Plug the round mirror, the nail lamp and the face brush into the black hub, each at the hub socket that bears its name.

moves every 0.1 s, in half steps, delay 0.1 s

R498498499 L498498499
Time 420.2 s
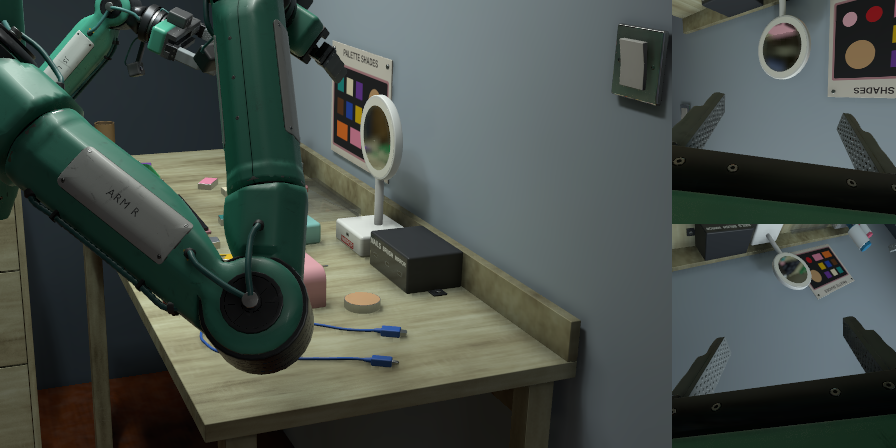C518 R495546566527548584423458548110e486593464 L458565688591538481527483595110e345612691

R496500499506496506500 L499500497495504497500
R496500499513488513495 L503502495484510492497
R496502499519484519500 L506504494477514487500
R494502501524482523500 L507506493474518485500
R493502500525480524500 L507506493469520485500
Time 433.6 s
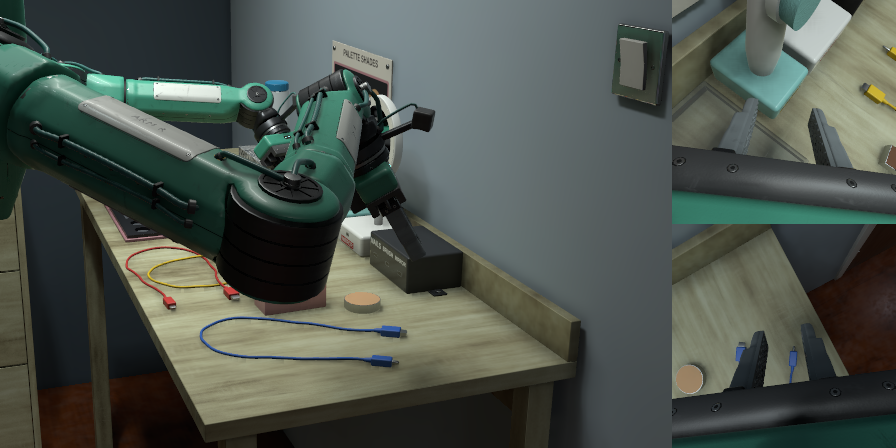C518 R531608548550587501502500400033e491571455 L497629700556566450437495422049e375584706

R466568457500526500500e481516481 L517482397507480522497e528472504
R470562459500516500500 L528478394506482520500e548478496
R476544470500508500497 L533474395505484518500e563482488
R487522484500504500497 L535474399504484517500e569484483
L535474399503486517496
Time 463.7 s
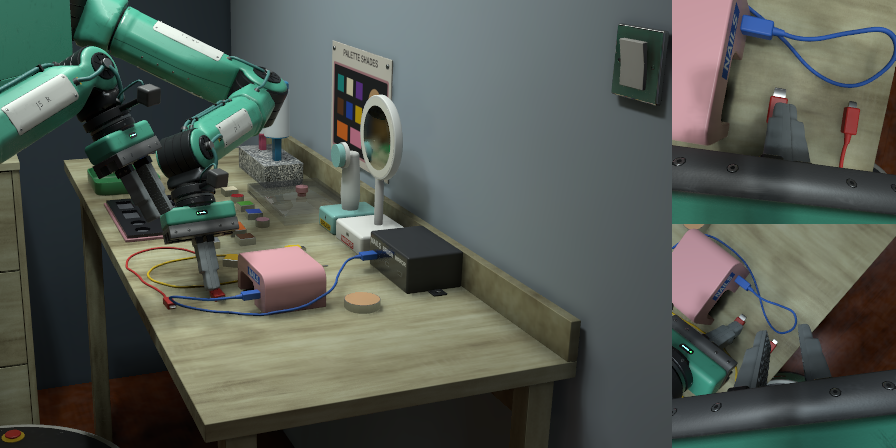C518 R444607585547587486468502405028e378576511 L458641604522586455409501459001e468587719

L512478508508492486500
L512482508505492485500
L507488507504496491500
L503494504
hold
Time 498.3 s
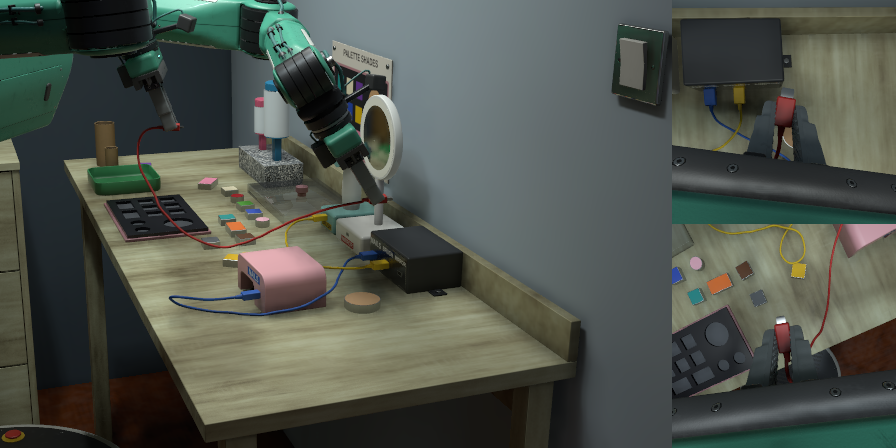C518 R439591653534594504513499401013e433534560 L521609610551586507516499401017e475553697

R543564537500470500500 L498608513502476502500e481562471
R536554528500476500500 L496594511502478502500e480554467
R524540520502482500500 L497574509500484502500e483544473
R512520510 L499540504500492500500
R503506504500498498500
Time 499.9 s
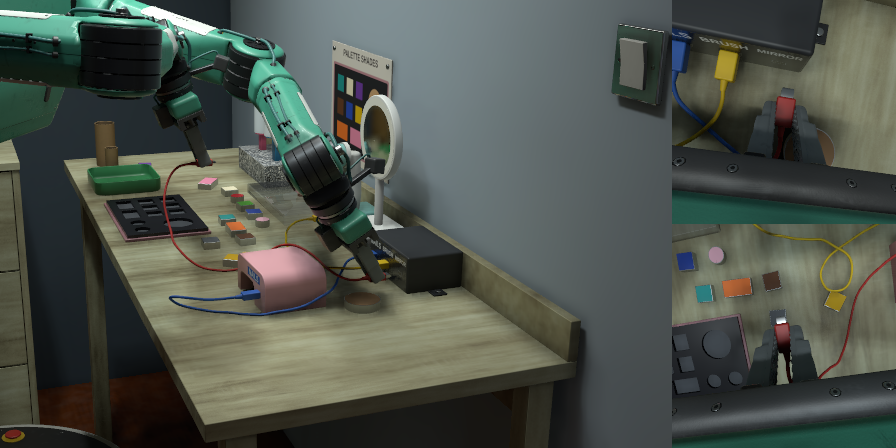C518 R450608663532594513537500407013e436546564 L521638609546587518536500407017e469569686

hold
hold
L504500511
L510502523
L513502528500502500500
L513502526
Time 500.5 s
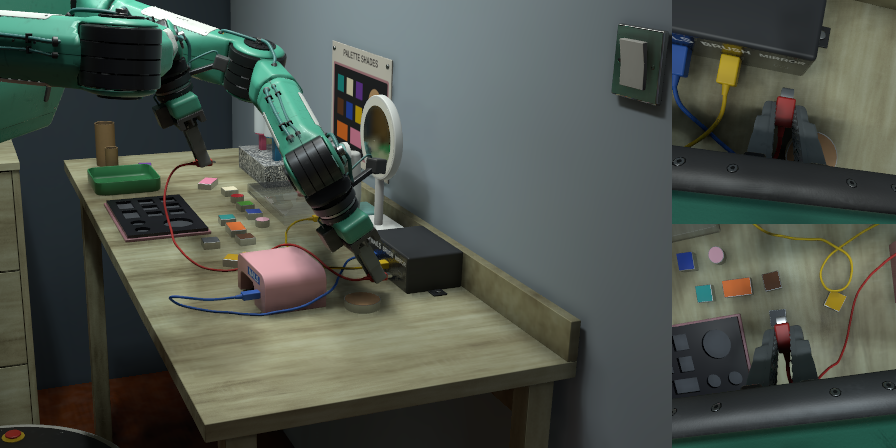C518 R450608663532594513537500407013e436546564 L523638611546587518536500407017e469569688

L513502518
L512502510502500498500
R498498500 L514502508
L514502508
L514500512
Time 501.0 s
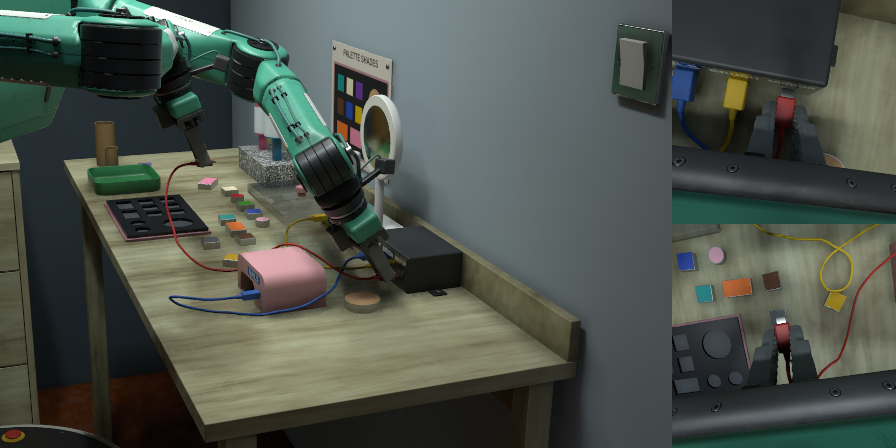C518 R450608663532594513537500407013e436546564 L526639615547586518535500406017e470569691

L517500515500500498500
L517502513
hold
hold
L512502512
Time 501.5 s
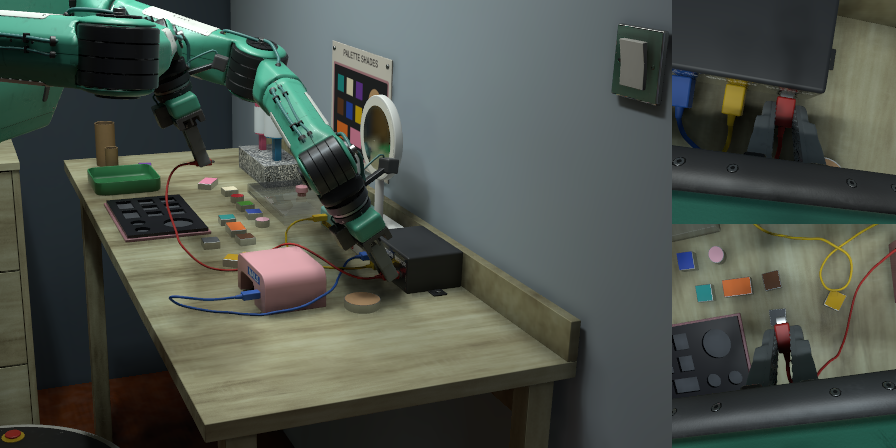C518 R449607663532594513537500407013e435546563 L527639615547587517534500406017e470570691

hold
L515500514503498495500
L521500515
L523498516
L526498518
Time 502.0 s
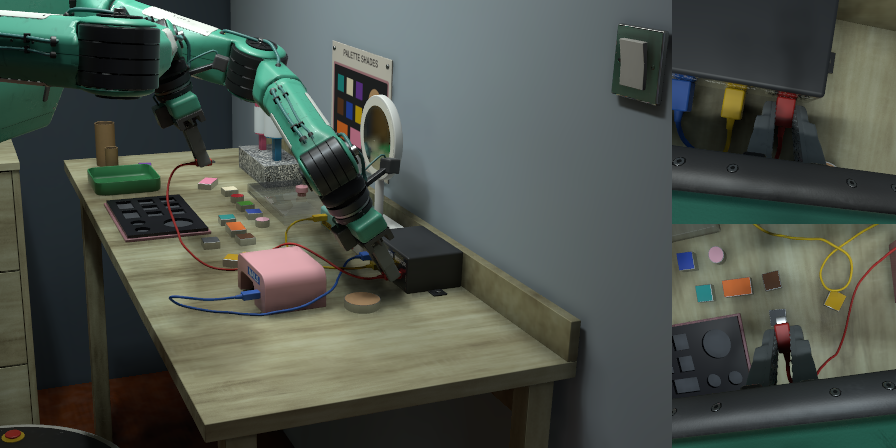C518 R449607663532594513537500407013e435546564 L528639615547586518535500406017e470570691

L528498517
hold
hold
L519498513e500492500
L510498508501498494500
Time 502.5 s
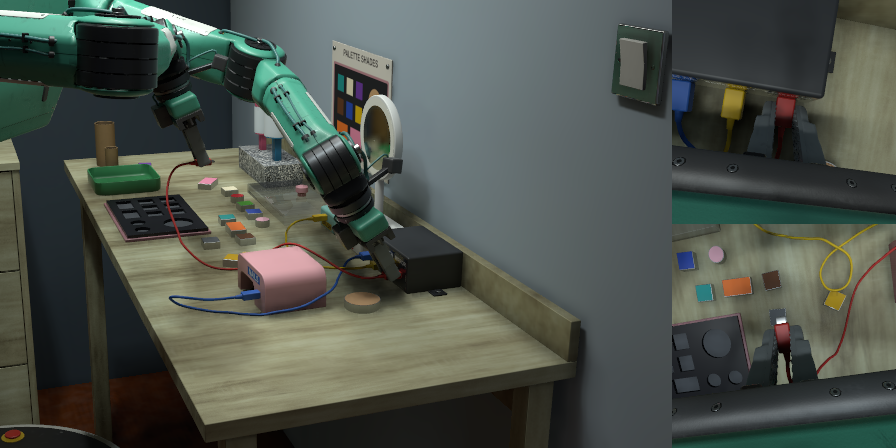C518 R449607663532594513537500407013e435546563 L528639615546587517535501406017e470570690

L501498504499498496500
L494498499500498498500
L494498499500498500500
hold
hold
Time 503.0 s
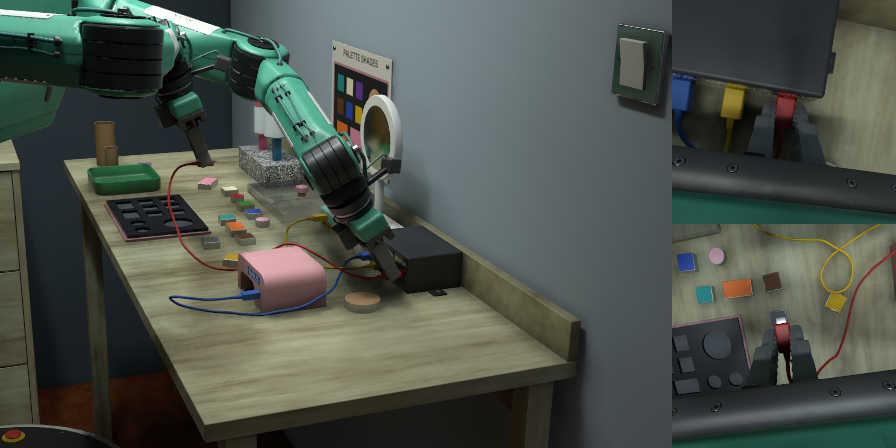C518 R450608663532594513537500407013e436546564 L528639615546587518535500406017e470569691

hold
L494498499500500500515
hold
hold
hold
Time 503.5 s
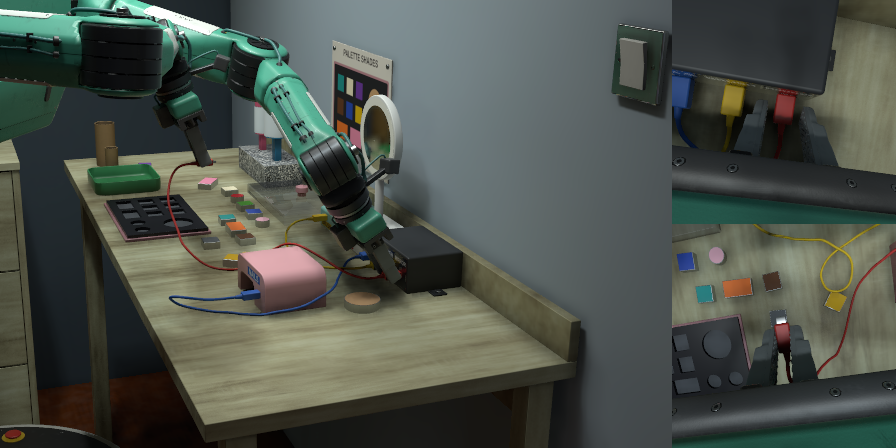C518 R450607663532594513537500407013e436546564 L528639615546587517535500406032e470569691

R500500500 L498494500
R514508501 L494480499
R531520503 L490460502
R550534505 L495442517
R567544508 L502430536e518462543
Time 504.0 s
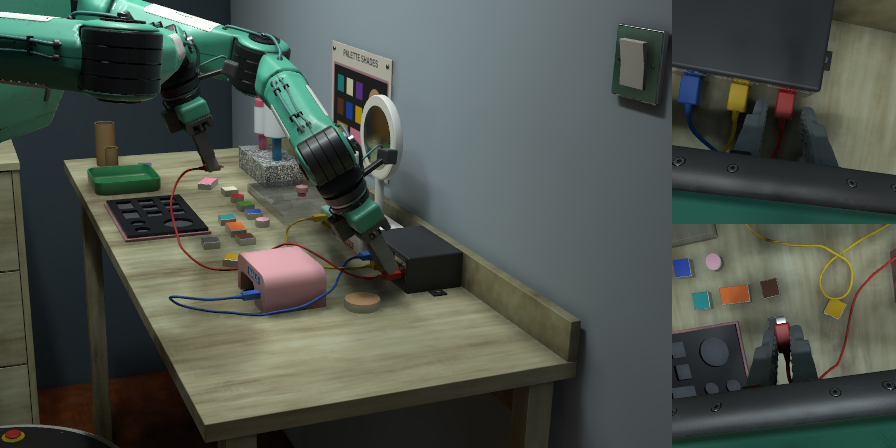C518 R454611663532594513537500407013e436547564 L526634615546587517535500406032e471567692

R576550515 L510422555e521458557
R579554520 L514414569e520454567
R578554527 L513416573e515454574
R580552524 L510420569500500502500
R582550516 L508434553
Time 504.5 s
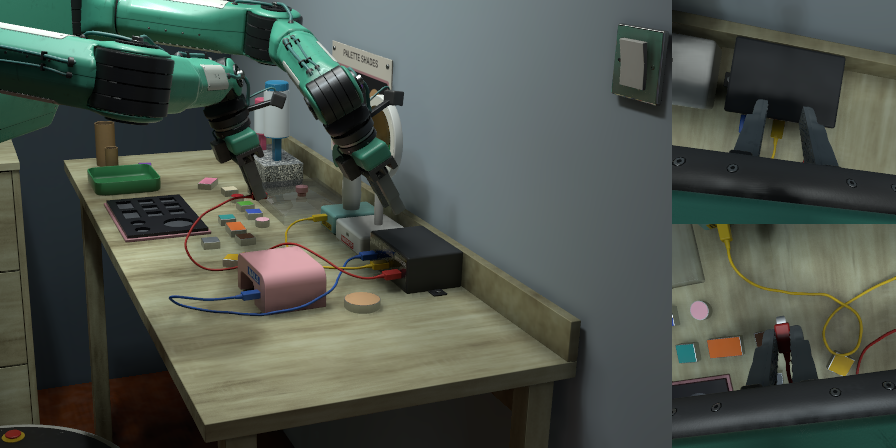C518 R475625668532594512537500407013e437555570 L530613631547587517535500406032e476556708

R584544503e504526532 L507454537
R586540493502500500500e503522530 L503474518
R583534487
R565528488
R545518492
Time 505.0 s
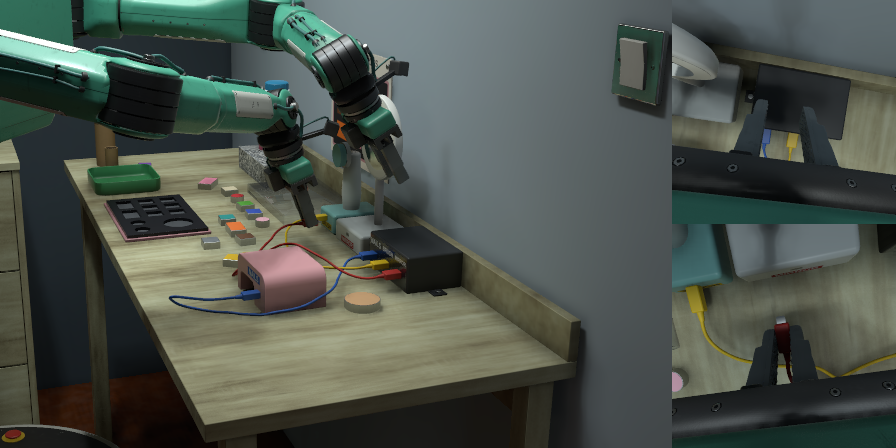C518 R497637668531594513537500407013e438563579 L531605638546587517535500406032e477550717

R524508496
hold
hold
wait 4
R498496498 L496498499
hold
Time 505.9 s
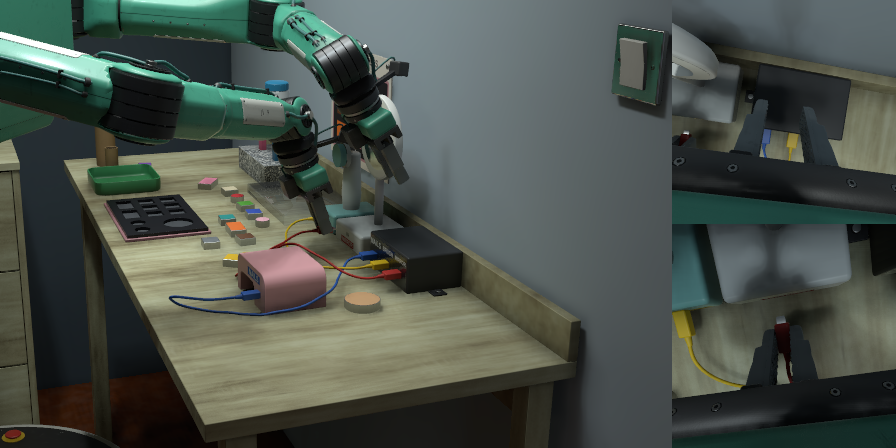C518 R502639667532594513537500407013e438565581 L531605638546587518535500406032e477550717

hold
L498498498
hold
R502500498
R511504494500500498500
R517508495502500498500
R518506497502500498500
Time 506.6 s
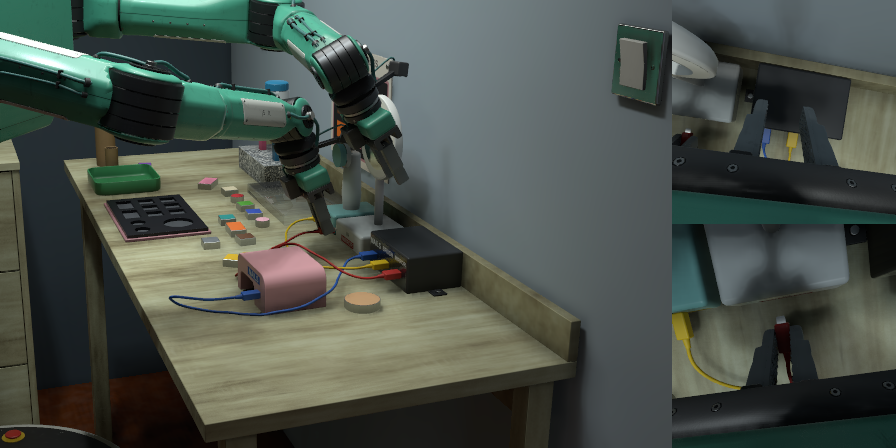C518 R503639667532594513537500407013e438565582 L531605638546587518535500406032e477550717

R514504501
R513502504
R511504506
R511502504
R513500504
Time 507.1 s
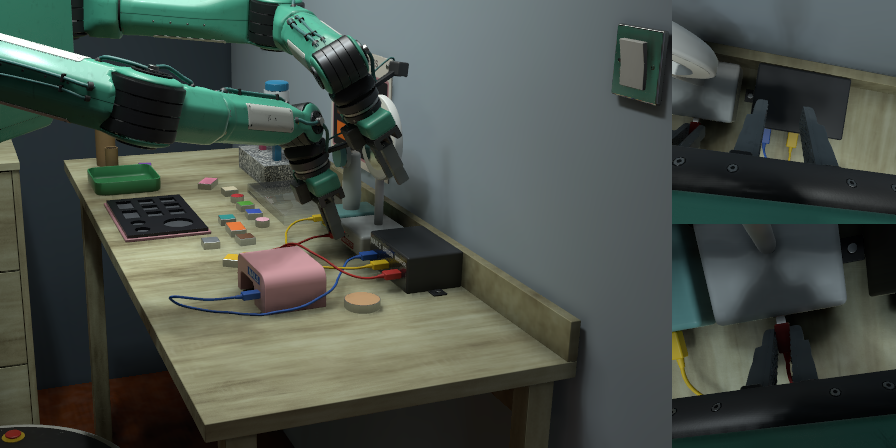C518 R508641667533594513538500407013e438567584 L531605638546587518535500406032e477550717

R517498505501500496500
R519496507
R519496505501500496500
R517496505
R517494503503500493500
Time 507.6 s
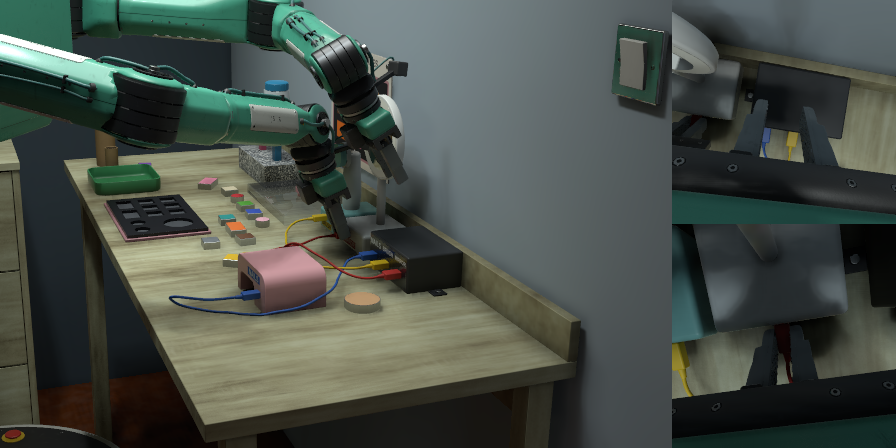C518 R510641668533594513538500407013e438567587 L531605638546587518535500406032e477550717

hold
hold
R517494503501500494500
R513496504e503494508
R508496501499500496500
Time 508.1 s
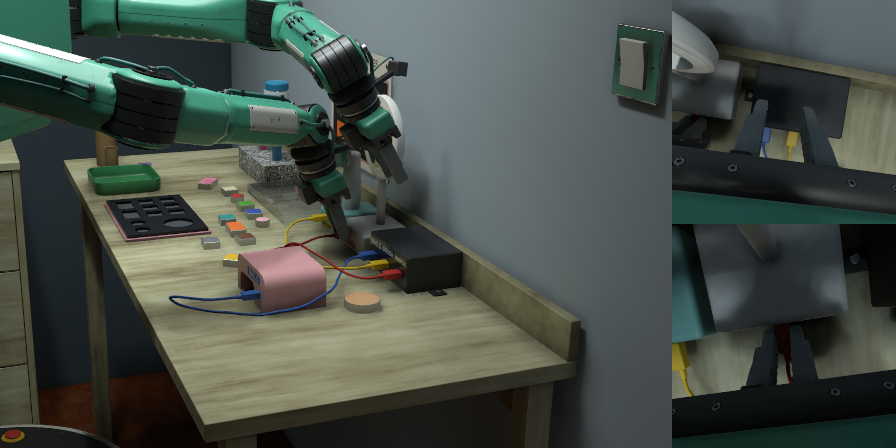C518 R510641668533593514538500407013e438568587 L531605637546587518535501406032e477550717

R502496500500500498500
R496496499500500500500
R494496499
R494496499
hold
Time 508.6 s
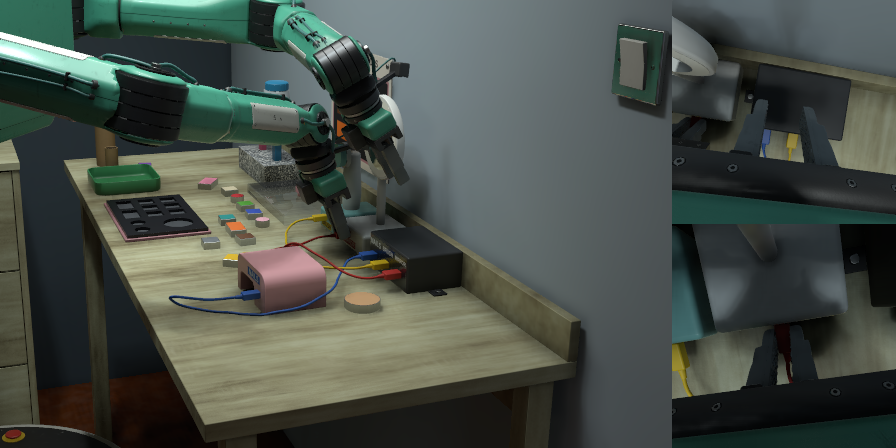C518 R510641668533594513537500407013e439566587 L532605638546587518535500406032e477550717

hold
R494496499500500502500
hold
hold
R496496499500500498500
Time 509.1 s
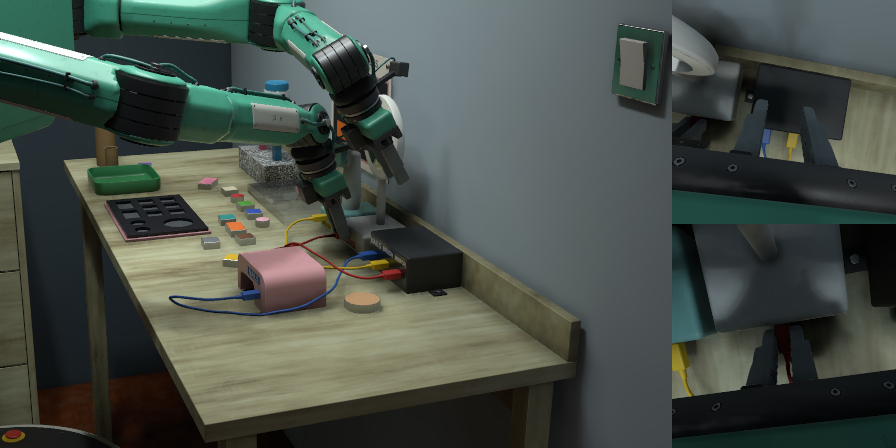C518 R510641668532594513537500407013e439566587 L531605638546587517535500406032e477550717

hold
hold
hold
R496496499500500502515
hold
hold
